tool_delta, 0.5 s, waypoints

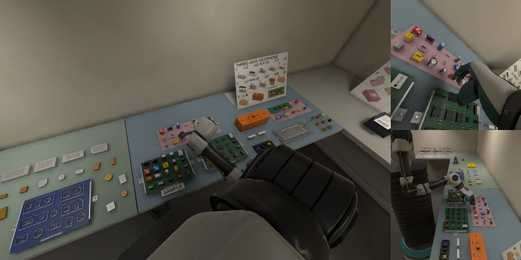R 22 653 474, 10 99 4, -24 -1 97, 35, tips 14 22 125, 24 71 125, 6 72 125, -10 40 66, -21 39 60. Base. Head -41 52. Camera 737, 0 78 62, 100 0 0

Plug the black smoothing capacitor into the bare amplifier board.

R560536502507505615500t500500500i500500500r500500500l500500500 B500500500
